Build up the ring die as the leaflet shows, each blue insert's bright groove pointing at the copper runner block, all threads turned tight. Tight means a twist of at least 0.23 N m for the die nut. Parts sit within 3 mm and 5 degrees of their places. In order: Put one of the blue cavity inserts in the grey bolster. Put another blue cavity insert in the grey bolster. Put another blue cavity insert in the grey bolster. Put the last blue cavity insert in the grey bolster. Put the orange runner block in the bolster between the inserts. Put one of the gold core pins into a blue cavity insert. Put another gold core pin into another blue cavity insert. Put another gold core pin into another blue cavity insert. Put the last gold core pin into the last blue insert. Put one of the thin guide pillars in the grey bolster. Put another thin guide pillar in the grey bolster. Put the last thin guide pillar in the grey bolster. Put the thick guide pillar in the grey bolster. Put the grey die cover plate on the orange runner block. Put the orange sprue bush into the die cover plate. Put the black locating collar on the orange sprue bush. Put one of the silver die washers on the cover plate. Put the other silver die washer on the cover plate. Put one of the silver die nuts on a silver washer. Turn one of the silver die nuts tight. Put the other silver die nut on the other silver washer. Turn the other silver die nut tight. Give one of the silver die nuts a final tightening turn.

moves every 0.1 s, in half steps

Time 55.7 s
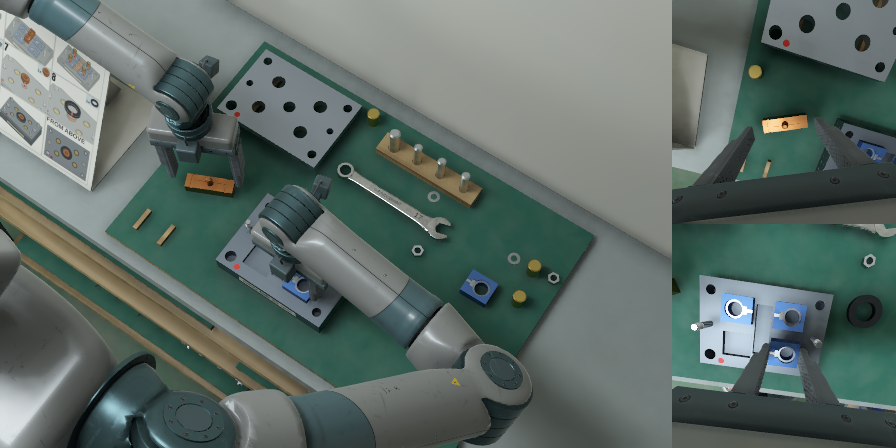C566 R479903404500600502582502443045e539838342 L440902451500600500599500483098e369801482

R499508498
hold
hold
hold
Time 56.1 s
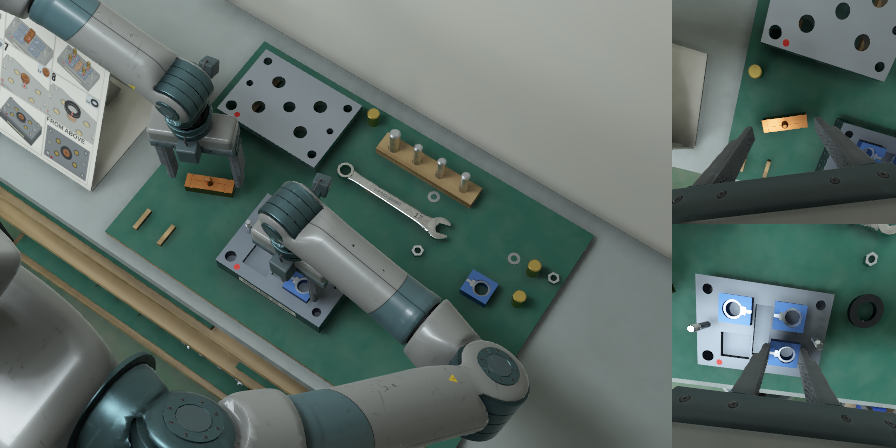C566 R479904404500600500582500442045e538839343 L440902450500600500599500483098e369801482

R499502498500500500513
R499496498
R500472500500502500500
R504442499502508499500
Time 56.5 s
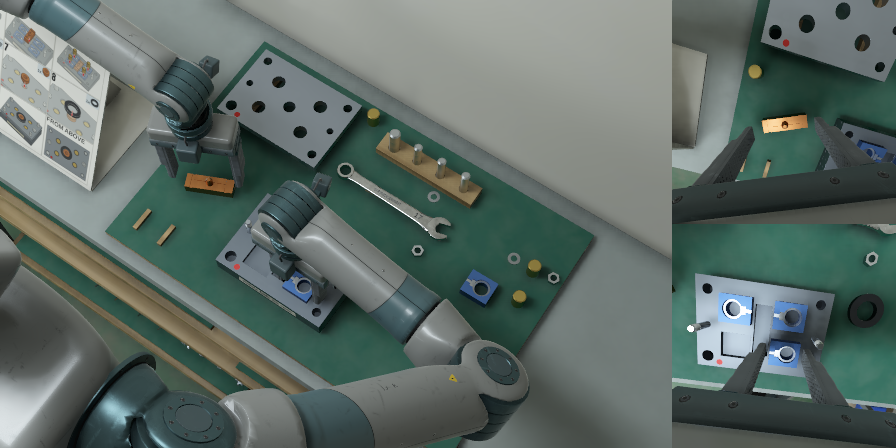C566 R479904404500600500582500442058e538838344 L440902451500600500599500483098e369801482

R523416499502524499500
R547406500500542500500e532454492
R581420501500558500500
R608444499500568500500
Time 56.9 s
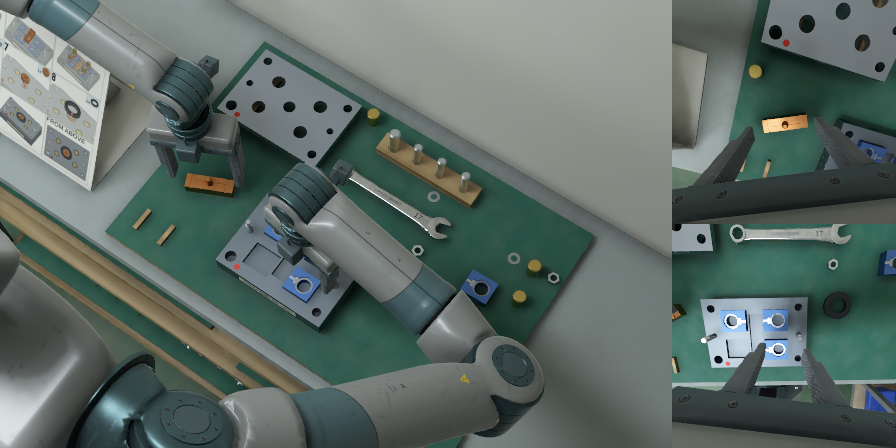C566 R484891404500600501572500430058e543832342 L440902451500600500599500483098e369801482

R624470499500576500500
R631486499500580500500
R634494499500582500500
R635498501500584500500
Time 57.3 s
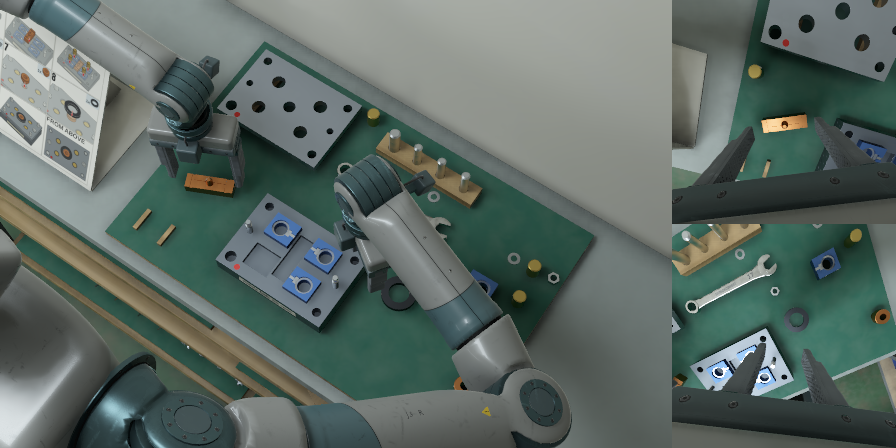C566 R508886404500600500529500404058e549827330 L440902450500600500599500483098e369801482

R633498502499584498500
R633500502499584498500e517480460
R632508500500580497500
R629518500500576497500
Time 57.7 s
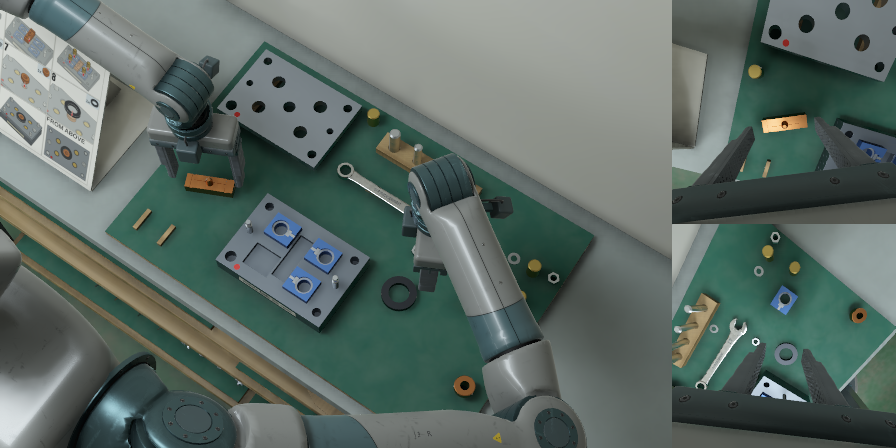C566 R531886405500600499480499402058e552824323 L440902451500600500599500483098e369801482

R614546500500568497500
R591570500502558499500
R557578500502540499500
R527570498
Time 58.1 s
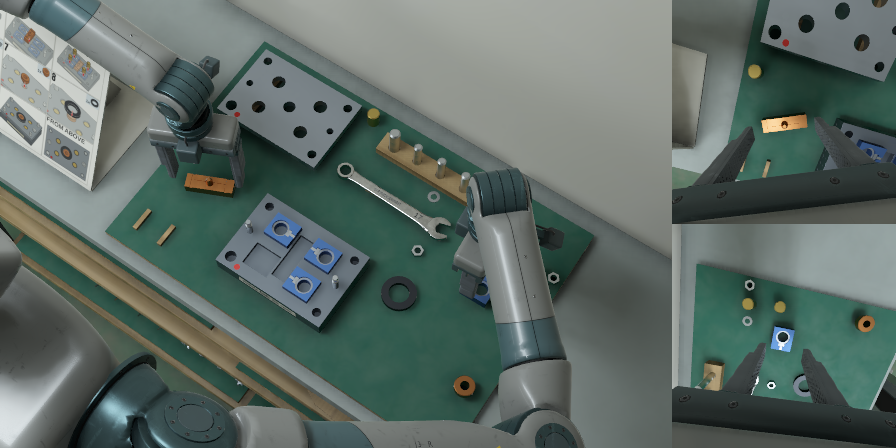C566 R548896404499600499447499415058e551827320 L440902450500600500599500483098e369801482

R506546501
R497522500500502497500
hold
hold
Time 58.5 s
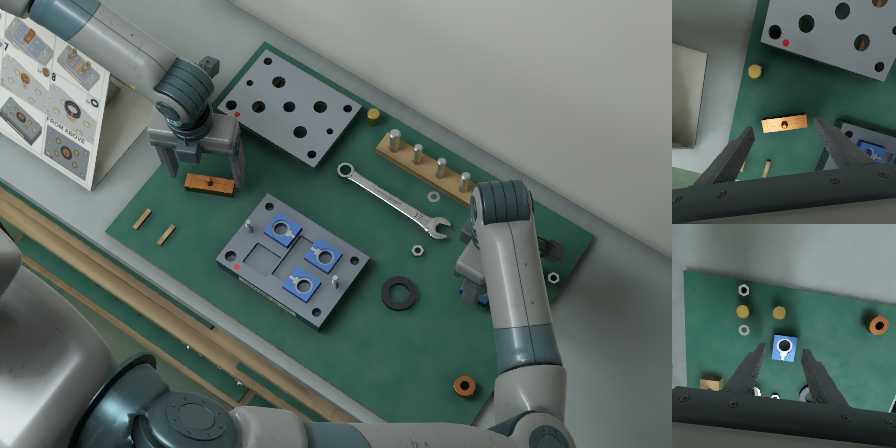C566 R549902405500600500444500417058e549829320 L440902450500600500599500483098e369801482

R499498498
hold
R499508498
R496522498
R496536498
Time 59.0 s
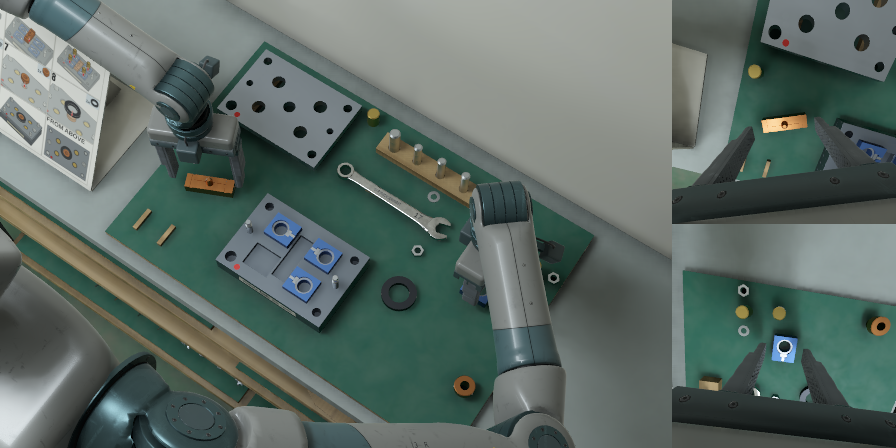C566 R549903405500600500444500417058e549830320 L440902450500600500599500483098e369801482

R496540498
R496532498
R497518500
hold
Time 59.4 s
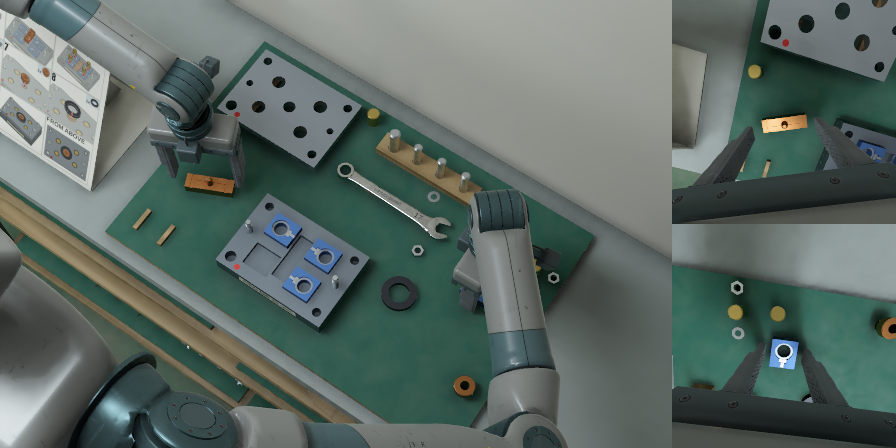C566 R548909404500600499444500417058e548833320 L440902451500600500599500483098e369801482

hold
hold
R499498498502500499471
hold
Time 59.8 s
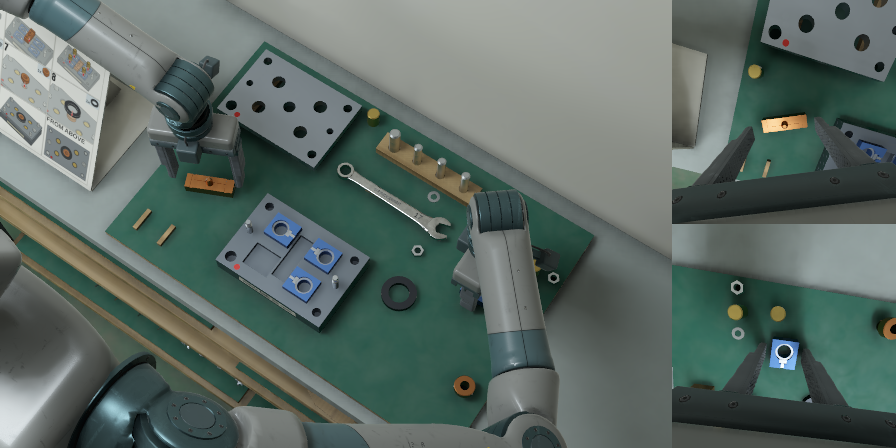C566 R548910405500600500444500417043e548833320 L440902450500600500599500483098e369801482

hold
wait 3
R496494498
R494470499500496500500e509484508
R486442501500486500500
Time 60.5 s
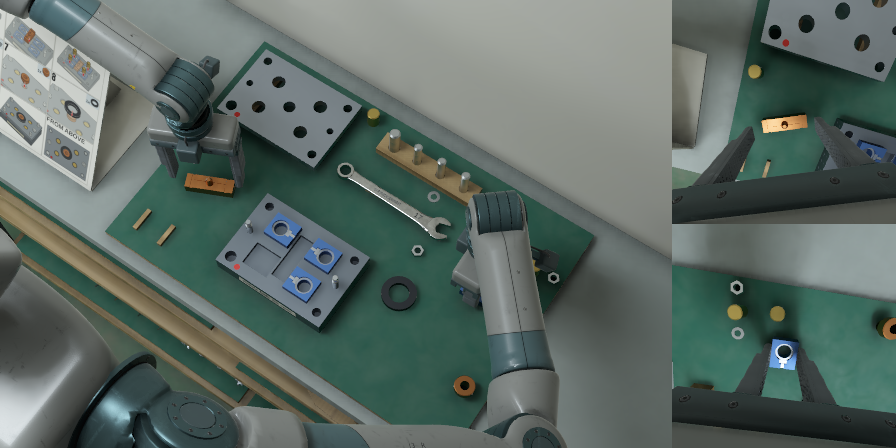C566 R548909404501600500444500417040e548832319 L440902451500600500599500483098e369801482

R467414504500460500500
R444402504500430500500
R421410508498408501500
R407428509498398501500
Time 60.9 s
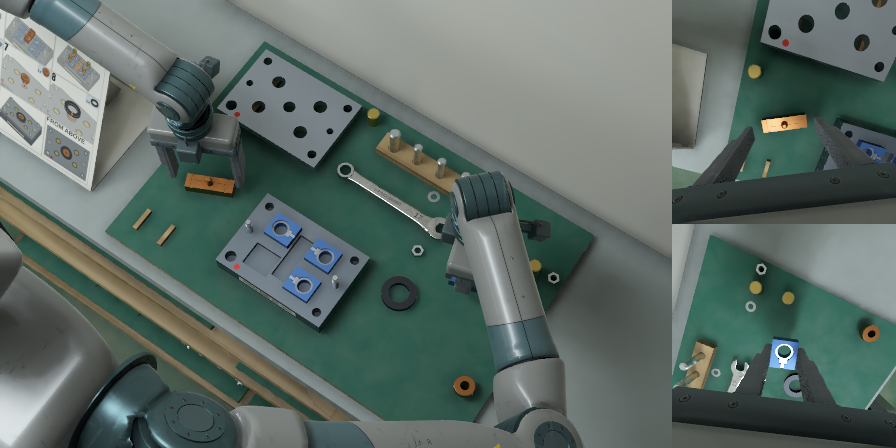C566 R541895405501600501474501403040e551826320 L440902450500600500599500483098e369801482

R401450512498394501500
R401466512498394501500e500486544
R402478510498394501500e497490547
R404484509498394501500e494492546
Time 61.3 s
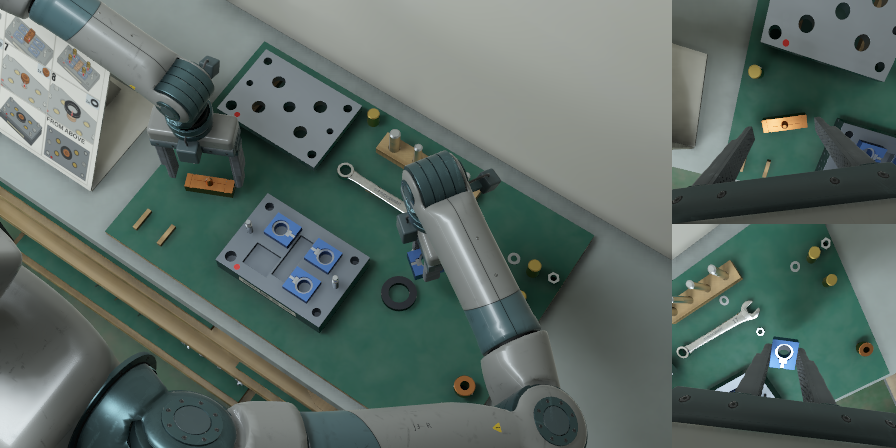C566 R525888408501600500535500406040e551823327 L440902451500600500599500483098e369801482

R405490508500394500500e491496549
R408494508500396500500
R407496509501396502500
R410496510498396501500
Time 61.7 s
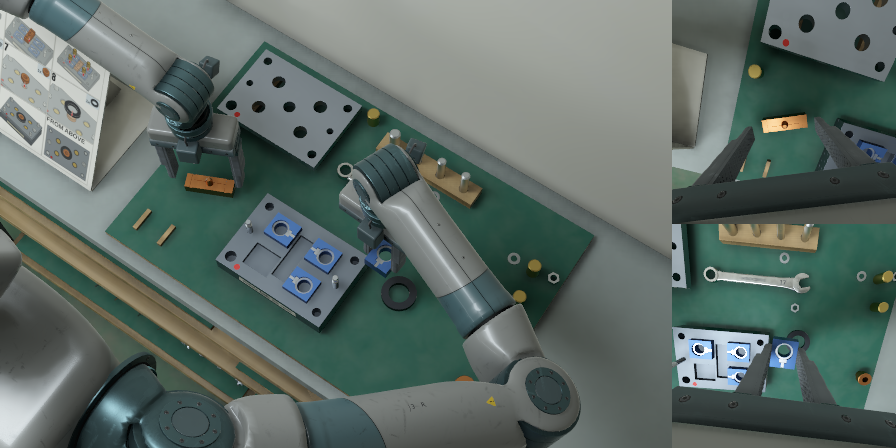C566 R509887410501600501583500444040e550823335 L440902450500600500599500483098e369801482

R407498509498394501500
R407498509500394500500
R404498509500394500500
R401500509501394502500e472494570
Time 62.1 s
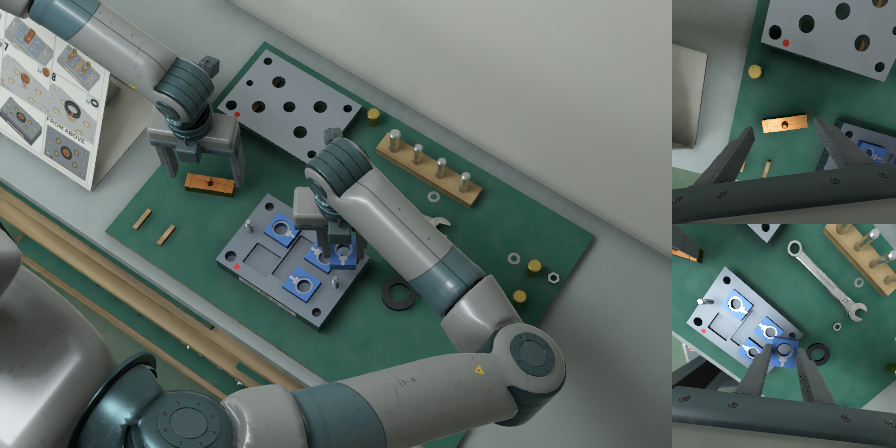C566 R494887412500600500600500503040e546823345 L440902451500600500599500483098e369801482

R395504511501394502500e465494578
R391512512500396500500
R385524511500398500500
R387536510498404501500
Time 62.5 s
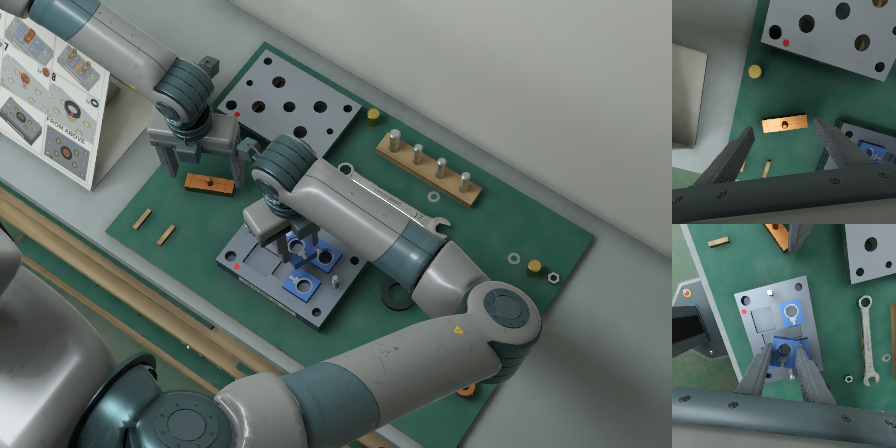C566 R476890414500600500579500561040e540823359 L440902451500600500599500483098e369801482

R410548507498432501500
R441550504501462502500
R472536500
R490518498
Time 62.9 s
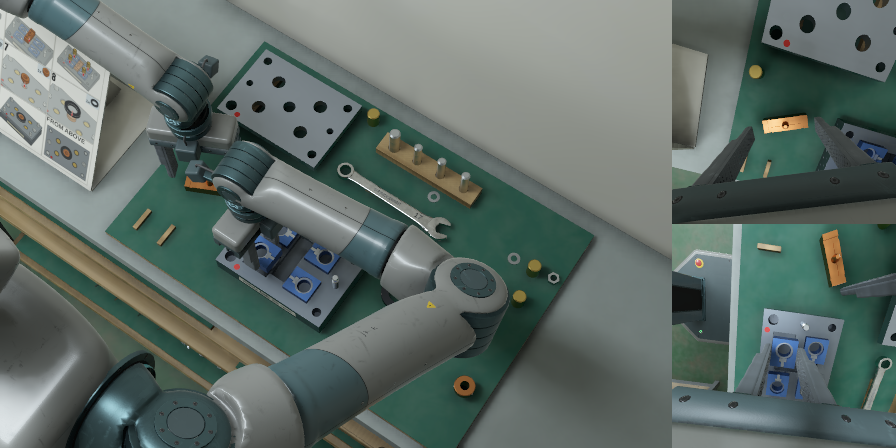C566 R464897416500600500558500582040e533828366 L440902451500600500599500483098e369801482

hold
hold
hold
R496506501508500501500 L500516497
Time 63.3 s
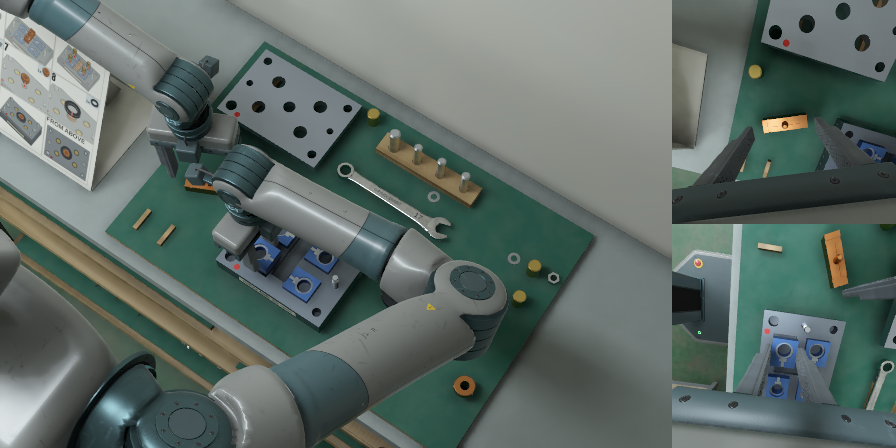C566 R463899416499600501557500582040e532828366 L440902451500600500599500483098e369801482

R496514501515500503500 L500532497
R496518501515500503500 L501542494
R499514498 L499538496
R499508496 L499526496
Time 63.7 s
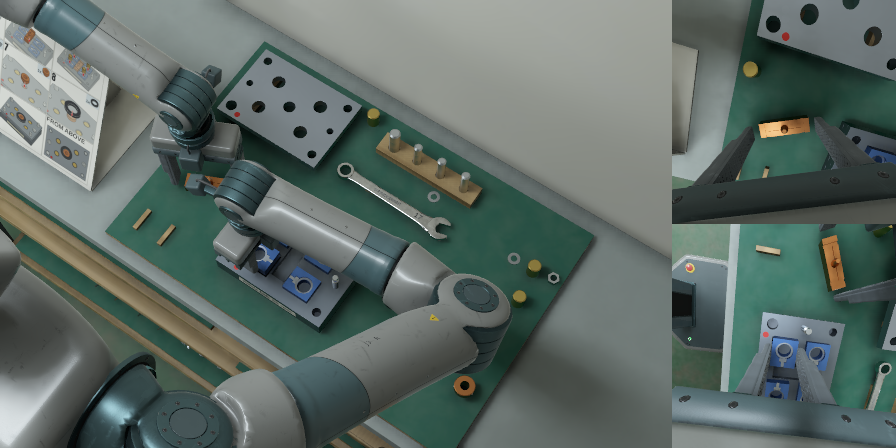C566 R463901416498600508557495582040e534830362 L440908450500600500599500483098e370805481

R501508492
R502510493493502498500 L500504500
R501512494486500496500
R501514494485500494500
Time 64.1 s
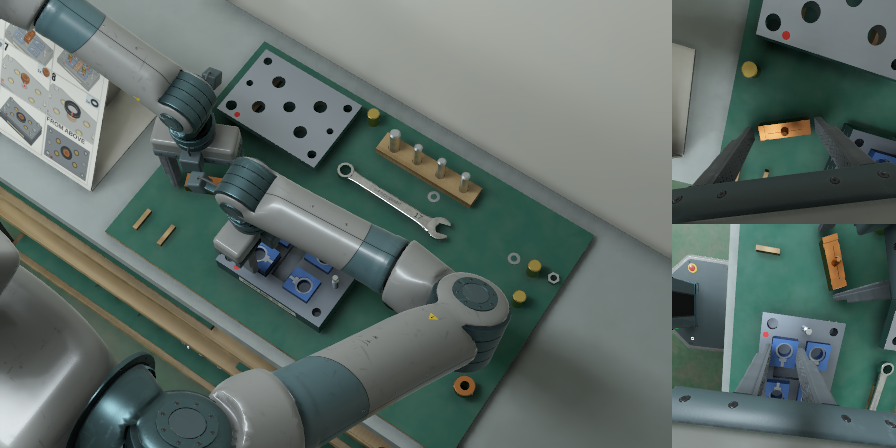C566 R463901416498600505557497582040e533830363 L440910450500600500599500483098e370806481

R499516496488500495500
R499520496
R499524496
R499524496497500500500
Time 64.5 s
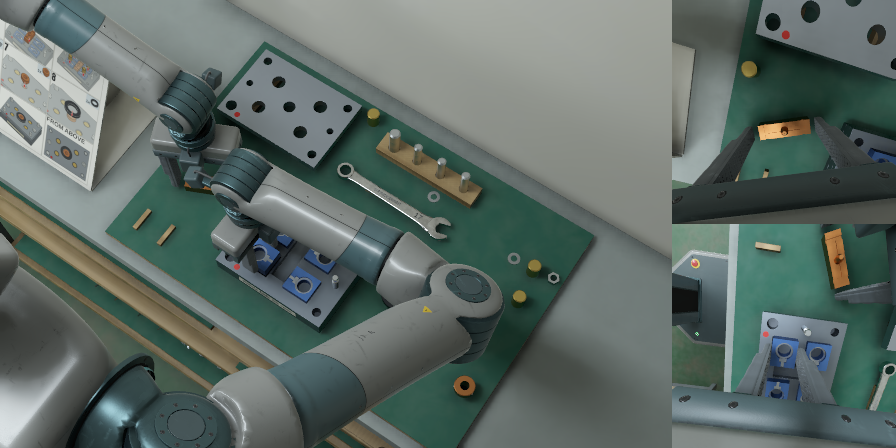C566 R463901416500600501557499582040e532830366 L440909450500600500599500483098e370806481

hold
hold
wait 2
R501512494
R501500494
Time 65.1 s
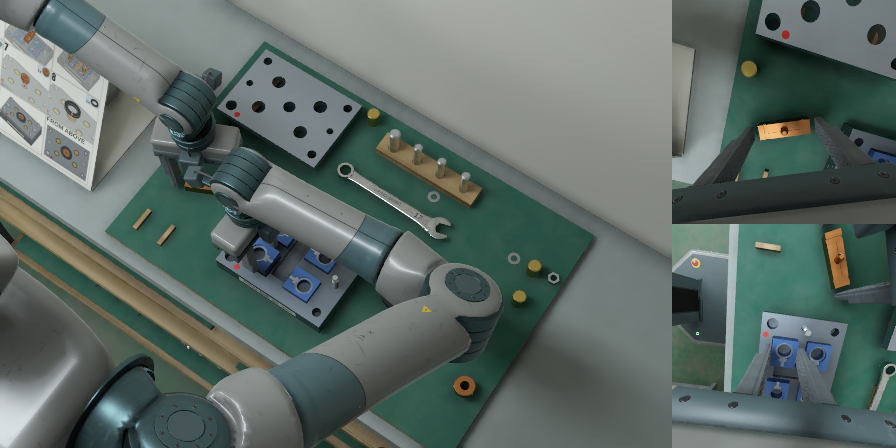C566 R463901416500600501557499582040e531830366 L440910450500600500599500483098e370806481

R502490493
R502480493
R502478496
hold
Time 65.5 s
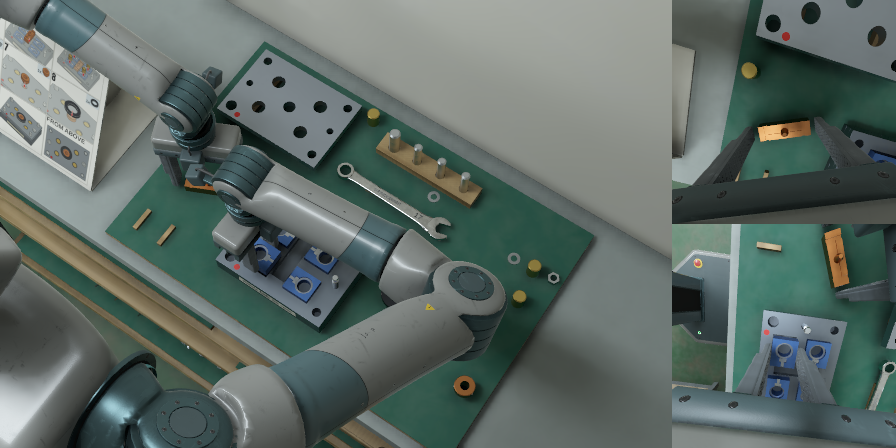C566 R463899416499600500557500582040e532829366 L440910451500600500599500483098e370806481

hold
hold
hold
R497502500510500502500
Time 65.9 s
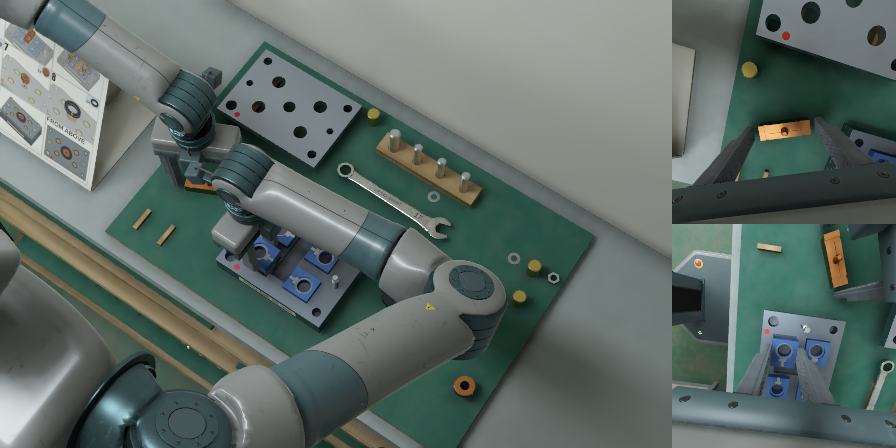C566 R463899416500600500557500582040e532828366 L440909450500600500599500483098e370806481

R494506499518498503500
R496510498
R499512498
R500508497503500500500
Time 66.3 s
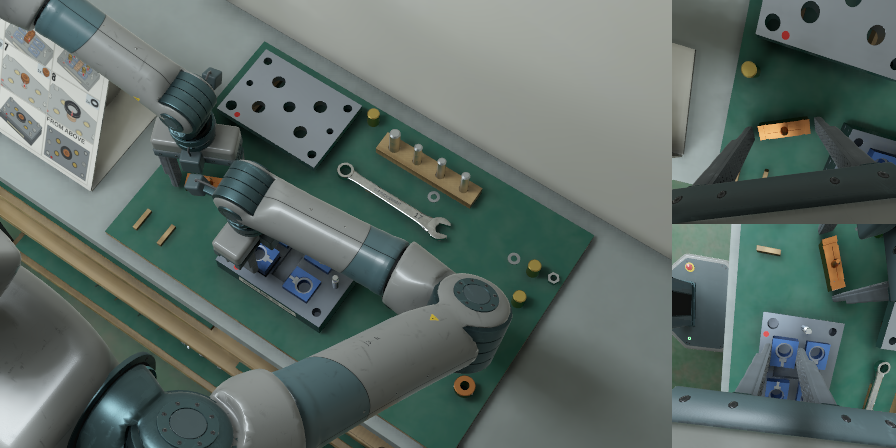C566 R463900416498600508557495582040e534830363 L440909450500600500599500483098e370806481

R499506493
R499502493494500499500
R499504496489500499500
R500504500487500497500
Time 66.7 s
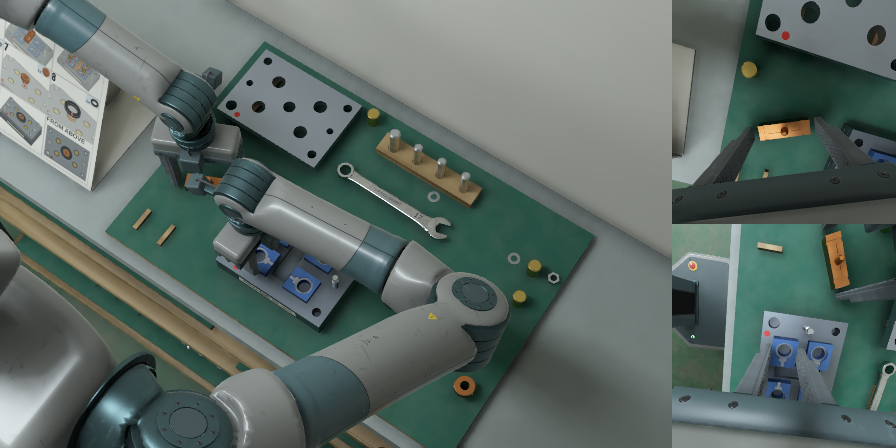C566 R463902415498600504557498582040e533830363 L440909450500600500599500483098e370806481

R498504501489500496500
R498506501
R497506500
R497506500
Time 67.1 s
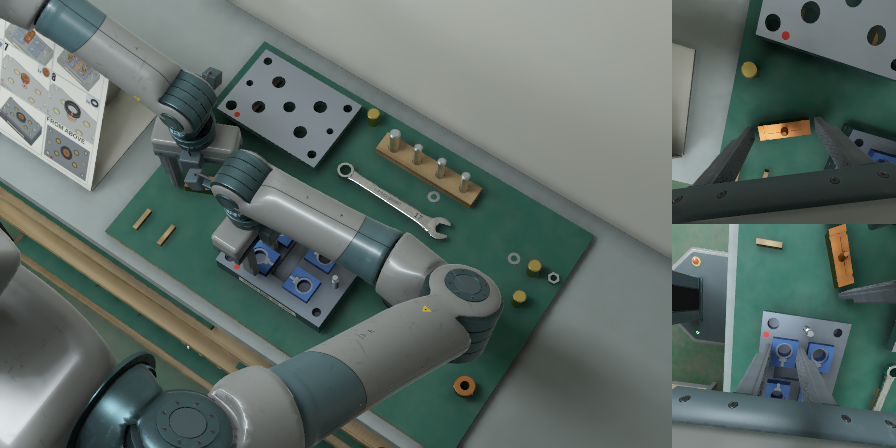C566 R463903416500600500557500582040e531830366 L440909450500600500599500483098e370806481

hold
hold
hold
R499500498498500501510 L499498498500500500472
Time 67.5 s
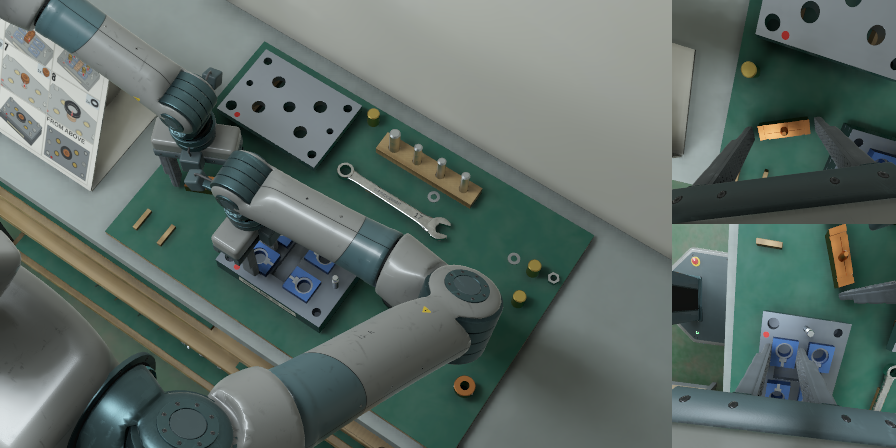C566 R463903416500600500557500582040e531831366 L440909450500600500599500483098e370806481

R499496498498500501508
R499472498500502500500 L499498498
R506444498500504500500e515468509 L500494497
R533424493500516500500 L502472496
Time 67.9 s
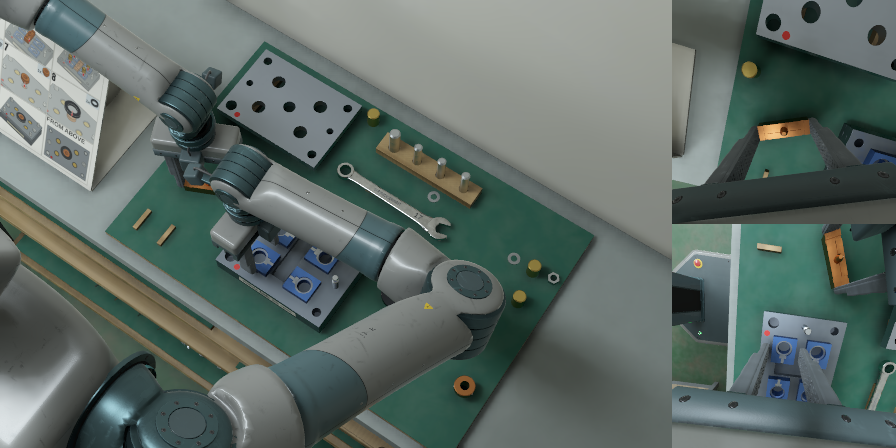C566 R463900416500600500558500582048e532829366 L440909450500600500599500483079e370806481

R566424490500530500500 L505444493502498499500
R600446483500544500500 L517414483502482499500
R620470479500552500500 L530396467500464500500e528452506
R633490476500558500500 L552402447500442500500e556464498
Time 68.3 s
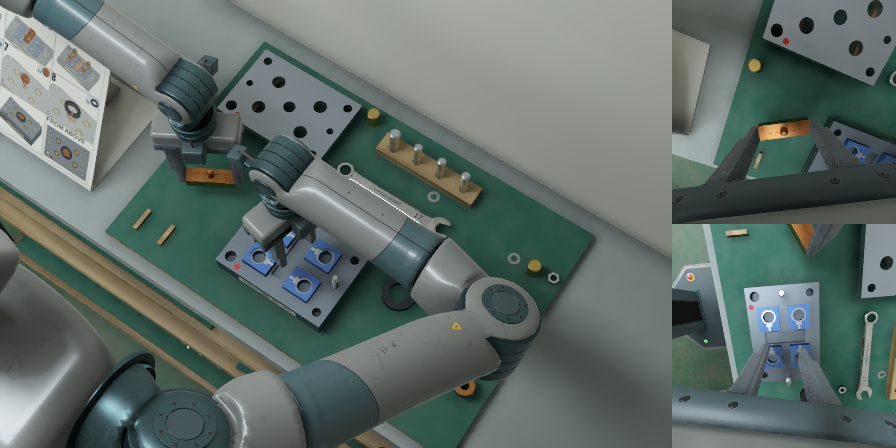C566 R477890414500600500574500567048e541822358 L442898448500600500600500492079e371800482

R636496476500560500500 L569418430500428500500e584480488
R636500476500564500500 L582446417500416500500
R637500478500566500500 L590468411500410500500
R637498478500568500500 L593488408500408500500
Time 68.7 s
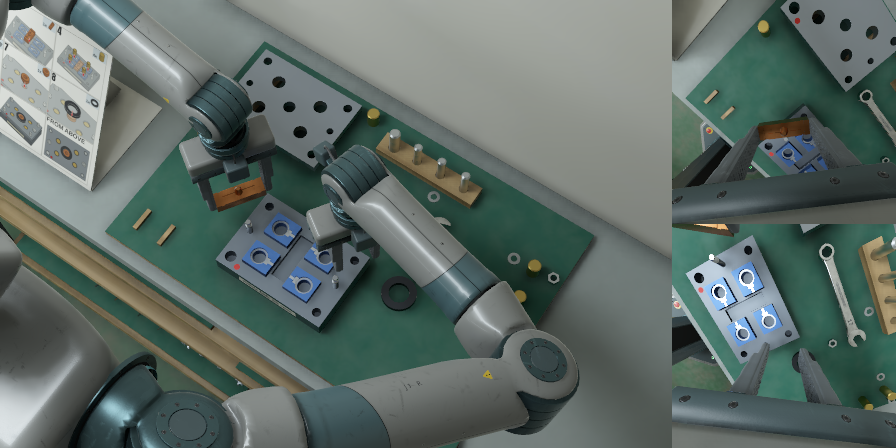C566 R503890409499600500595501532048e550819341 L457887434499600501590500543079e386799479

R637498478500570497500 L592504407500412500500
R636498476500570497500 L587524411499420498500
R634498478500568497500e522478433 L579542420500432497500
R633498479500566500500e519476441 L557552440500454497500
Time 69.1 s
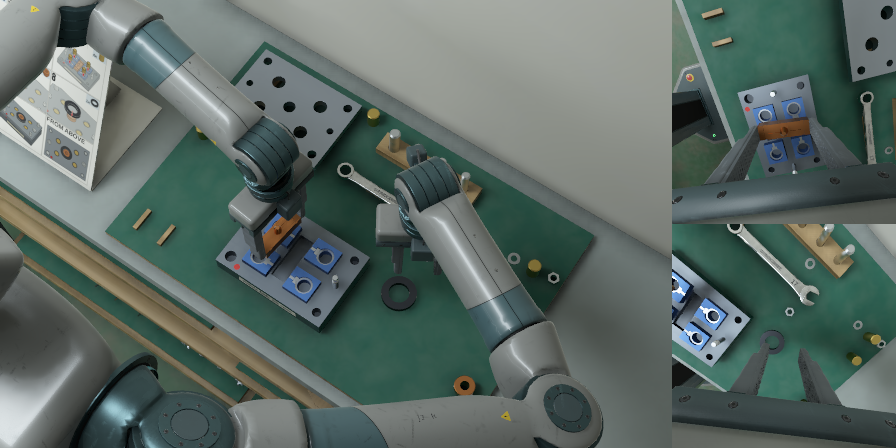C566 R526890405499600500600501491048e555816327 L472892419499600500562501578079e404808470

R633496479500564500500 L534552462
R634496481500562497500 L513538484
R633500479500556497500
R628512480500550497500
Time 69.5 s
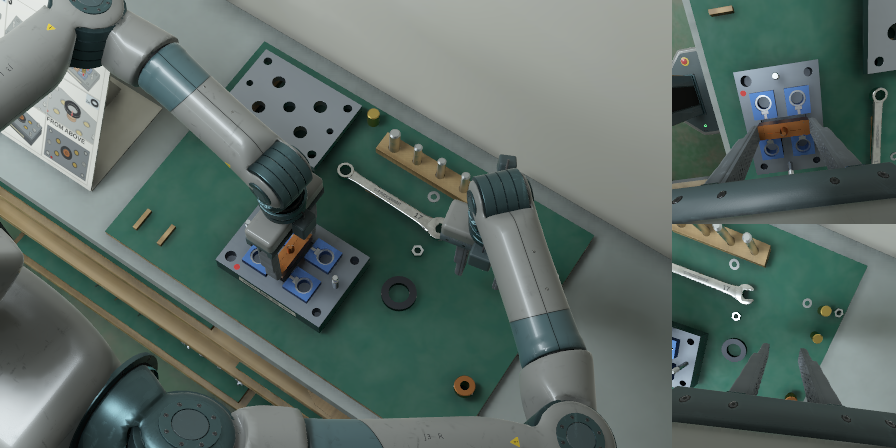C566 R549890402499600500590501457048e557813318 L475898416500600500557500582079e408814465

R620528479500544497500
R584544486502530499500
R548552492
R517540496
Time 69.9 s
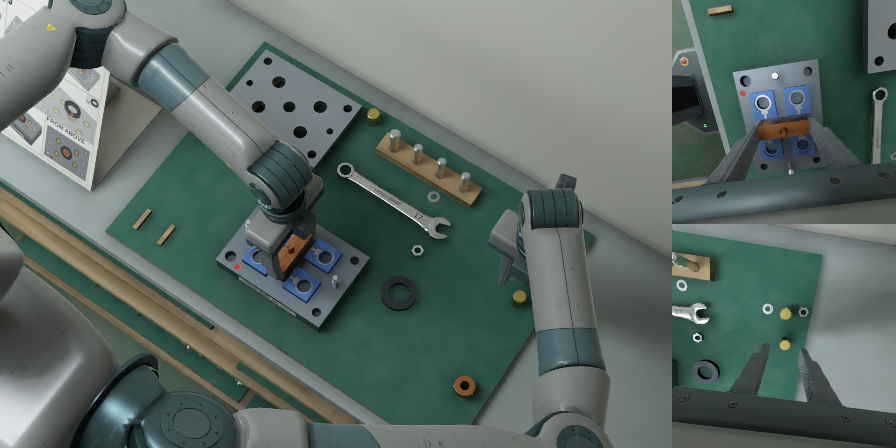C566 R563897399499600501582501443048e556814315 L475898416500600500557500582079e408814465

hold
hold
R496500498499500498500
hold
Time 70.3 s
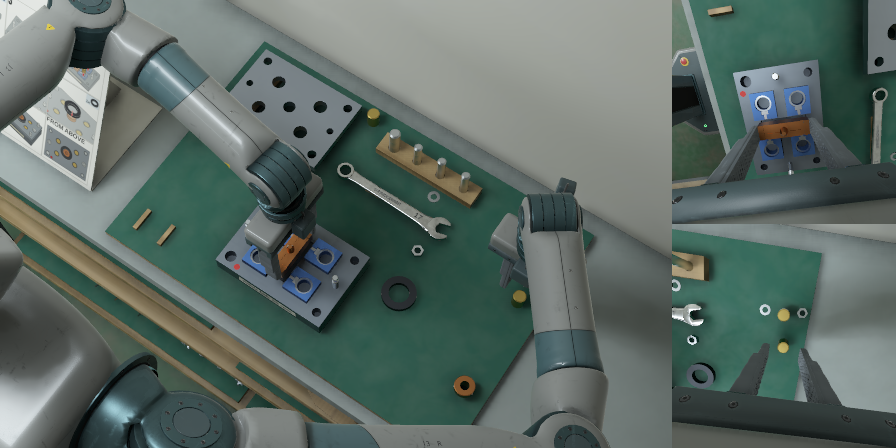C566 R564899399500600500582500443048e556815315 L475898416500600500557500582079e408814465

hold
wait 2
R496496501
hold
R496494501 L496496501
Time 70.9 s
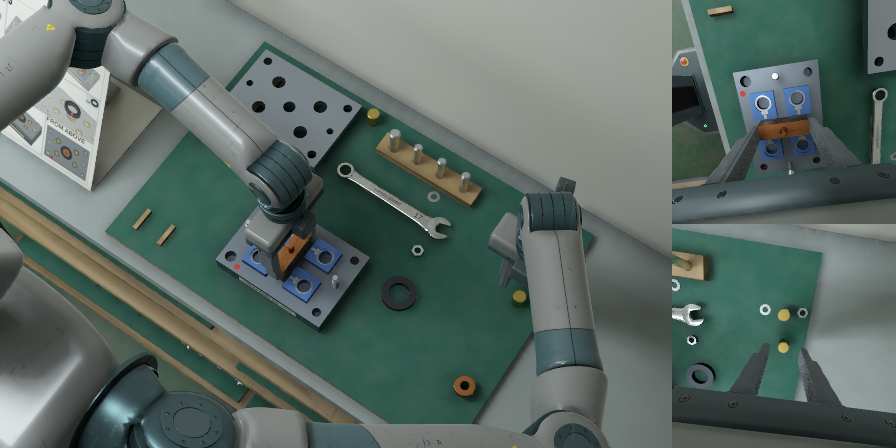C566 R564899399500600500582500443048e556815316 L475898416500600500557500582079e408814465

R496496501
hold
hold
hold
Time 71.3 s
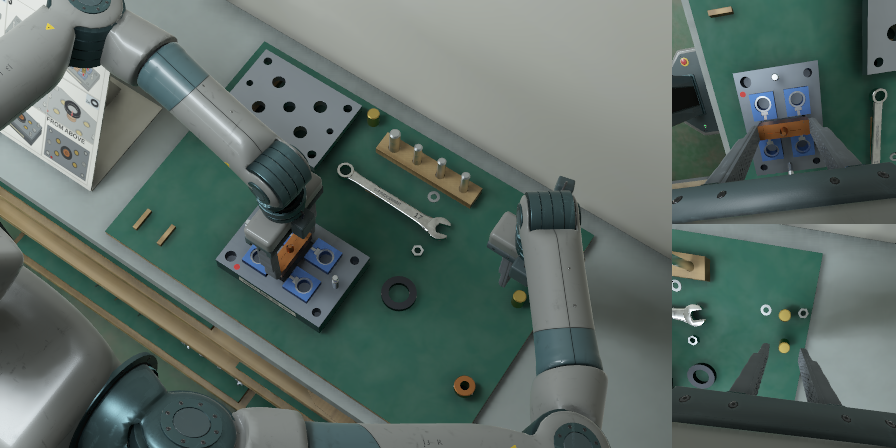C566 R563899400500600500582500443048e556815316 L475898416500600500557500582079e408814465

R497514500500500500492 L499506498502500490500
R499532498 L500514497504498483500
R497542497 L499518496503498485500
R496540498e495514512 L499514498
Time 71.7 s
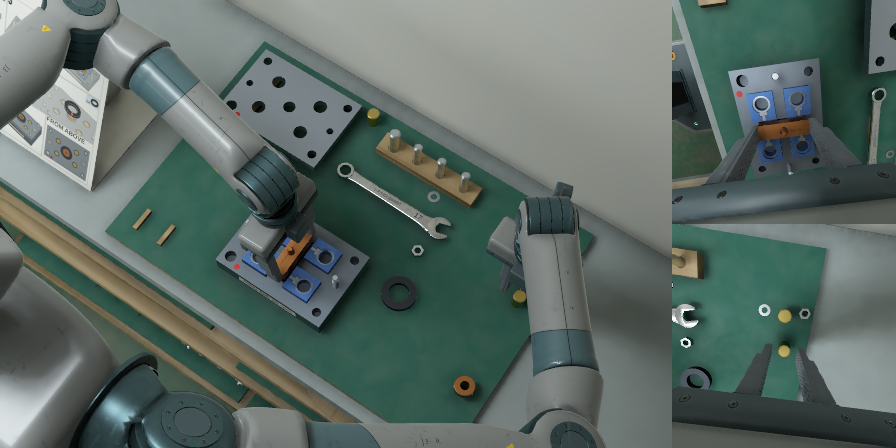C566 R563903400500600500582500443040e555817316 L475900416506600502556495582079e405816466

R497526500 L495508497
L492502496
L493502498499500506500
L494502499497500513500
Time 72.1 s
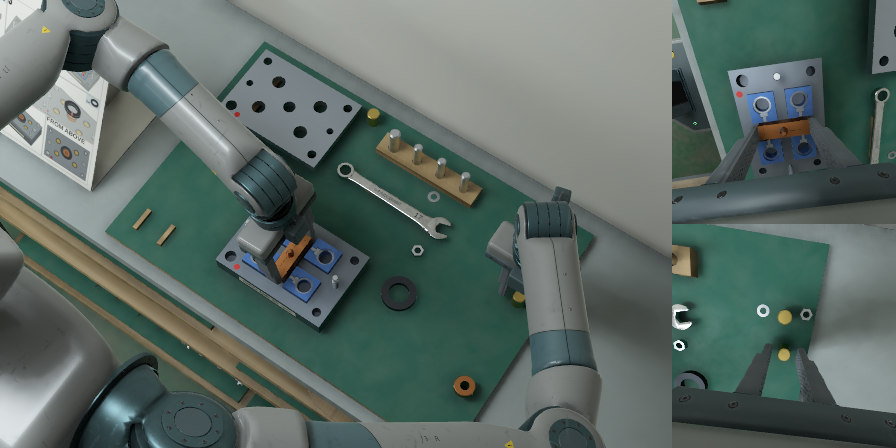C566 R563907400500600500582500443040e555818317 L475902416507600502556495583079e405817466

L497504500496500514500
L497506500497500513500
L497506500
L497508500
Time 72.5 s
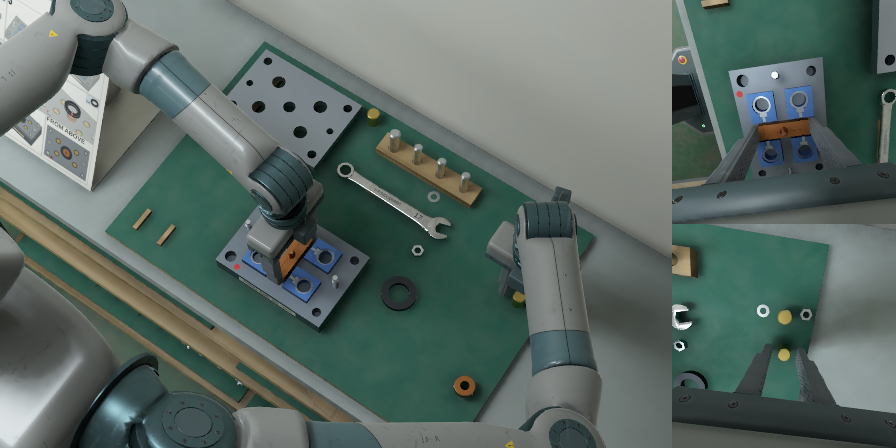C566 R563907400500600500582500443040e555818317 L475903416500600500556500583079e408817464

hold
hold
hold
R499498498500500500471 L497500500500500500515
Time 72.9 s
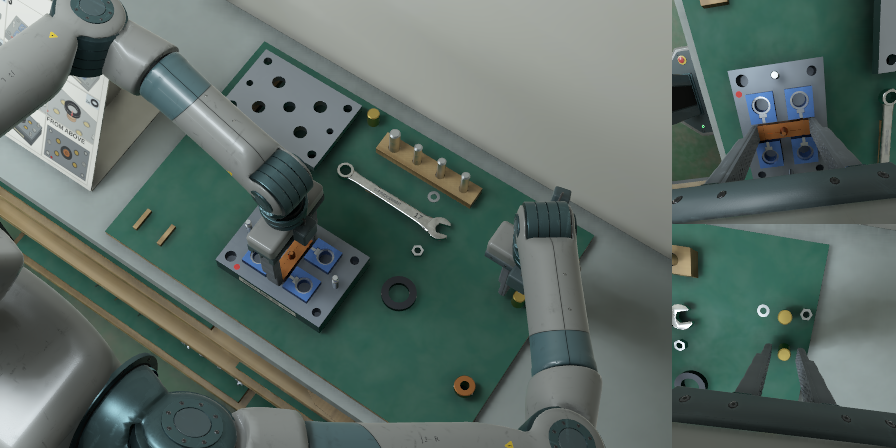C566 R563907400500600500582500443040e555818317 L475904416500600500556500583080e408817464

L497494500
L497470500
R496494498 L497436500e507458512
R488472502 L499402498502506499500
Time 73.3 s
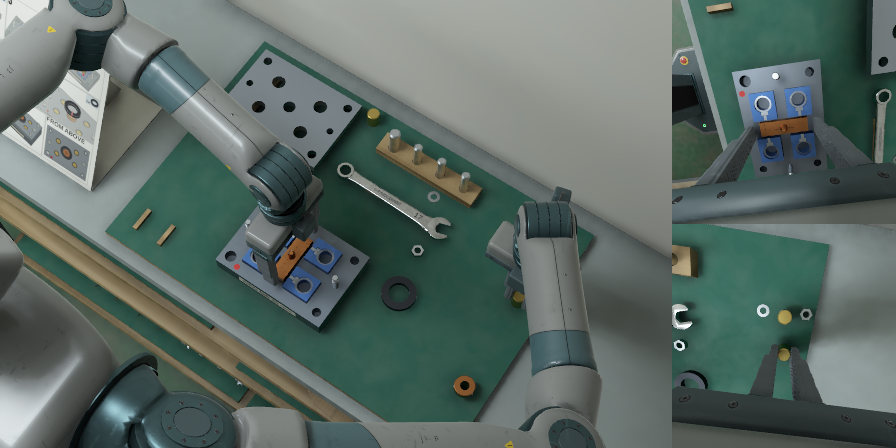C566 R563907400500600500582500443019e555818317 L475900416500600500556500583094e408815465

R475446505 L499376498502512499500
R445428512 L497364500503530497500
R412426515 L501362507502546496500
R383440521 L514382535503562495500
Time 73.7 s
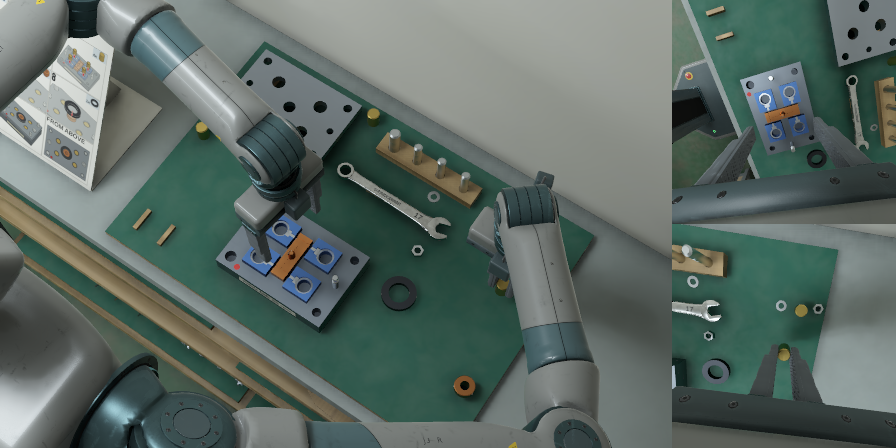C566 R556898401500600501582500442019e556815317 L475879416502600501568498574094e409800469

R370458524 L531410570506572495500
R364474526 L547446601508580494500
R362486528 L557472616511584494500
R359492527e480526563 L559490625512590493500
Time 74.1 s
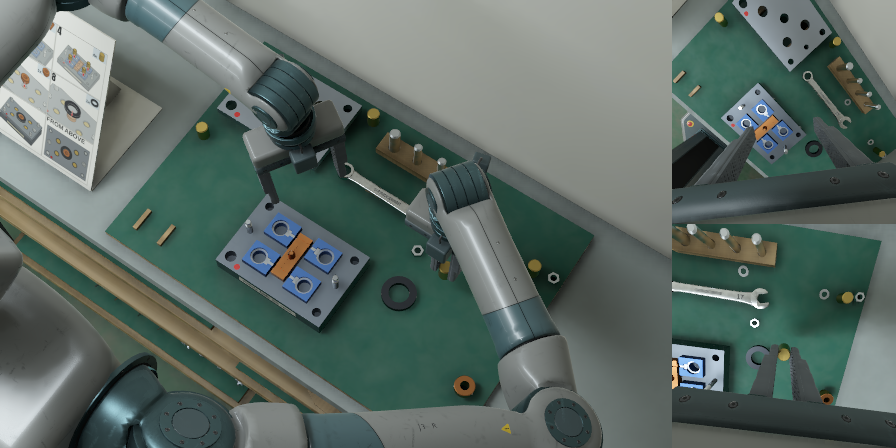C566 R534892406500600500582500442019e554818323 L483867430506600503593493537094e406790472

R359496527e475528570 L560496627513592494500
R359496527e470530577 L560498630515594493500
R358498526e464534579 L561496631518594493500
R360502525 L561498631519594495500
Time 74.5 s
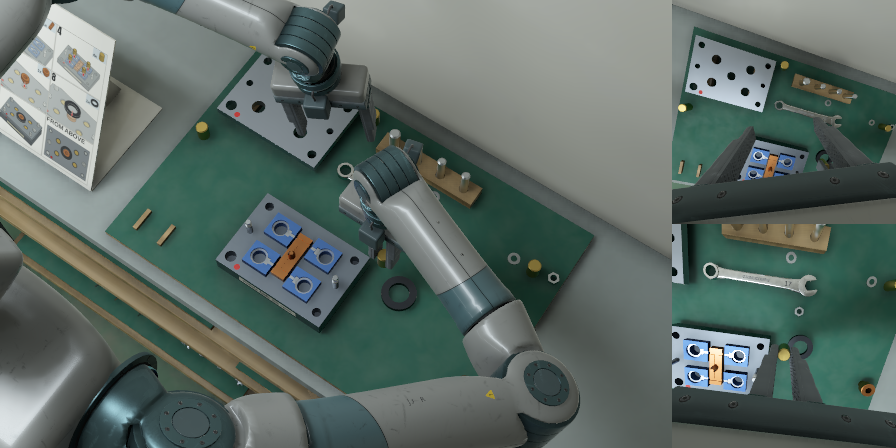C566 R508892412500600500582500443019e550823335 L495867454513599506596489476094e405787473

R365504525 L560500630521592493500
R386506521 L560508627522588495500
R412510515 L556522619522584495500
R445508509 L544556591522578498500
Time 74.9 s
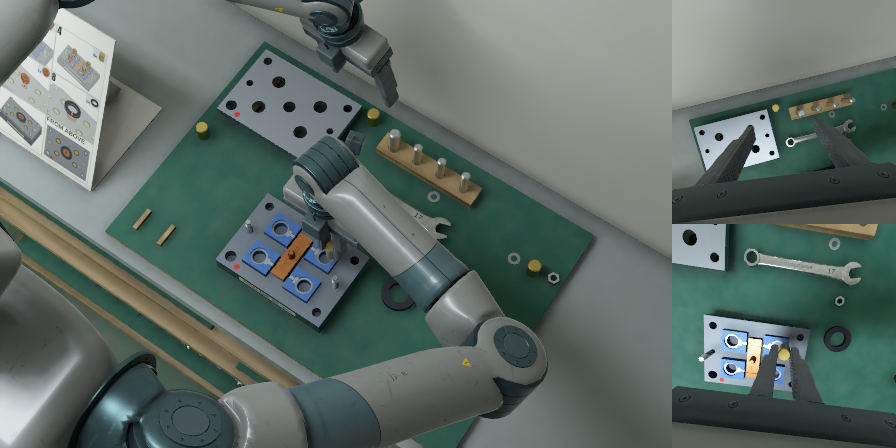C566 R491893415500600500582500442019e543829348 L504868473518598508576491435094e408788471

L527594558522570498500
L513622528519558498500
R496498498 L505632509514544499500
L498618501509526498500
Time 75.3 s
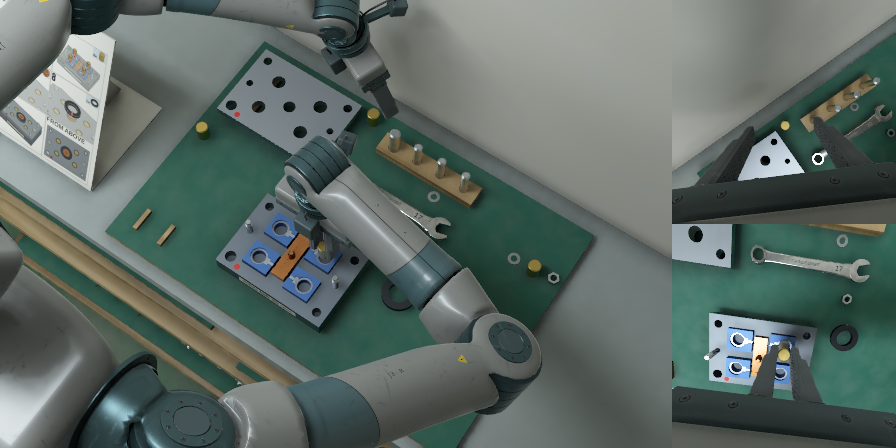C566 R488894416500600500582500443019e541830349 L508888481522597510546499411094e411798468

L497594497
L497556497
L497526497
L495512497
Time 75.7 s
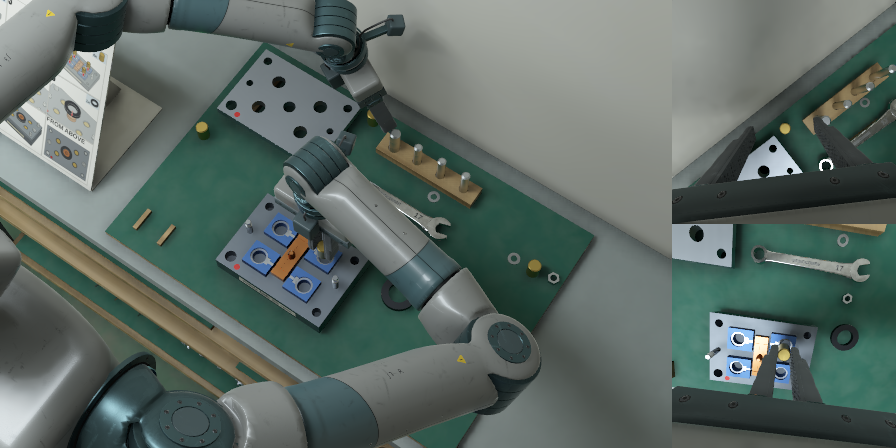C566 R488894416500600500582500443019e541830349 L508897481524596510543499410094e411805466

hold
hold
L497512497503500503500
hold
R502498499
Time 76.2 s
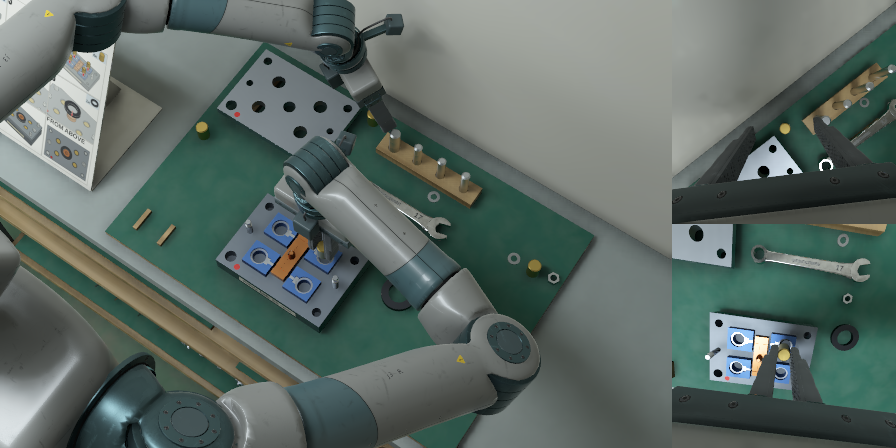C566 R488894416500600500582500443019e541830349 L509897481525596510543498410094e411805466

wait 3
R500498500
hold
hold
R500508500 L495510497505500503460
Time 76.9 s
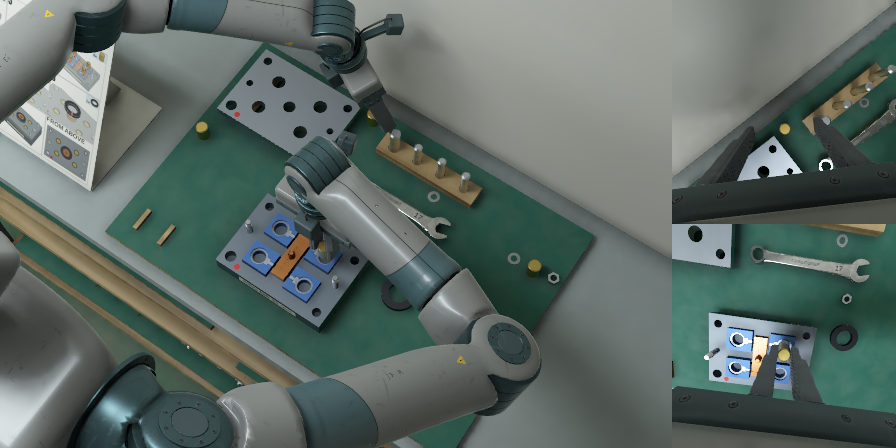C566 R488894416500600500582500443019e541830349 L509897481525596509543498410094e411805466

R500516500 L495514497507500505460
R499524498 L497524497507500505460
R497524497 L500526497504500502484
R497528497 L497532497501500502500
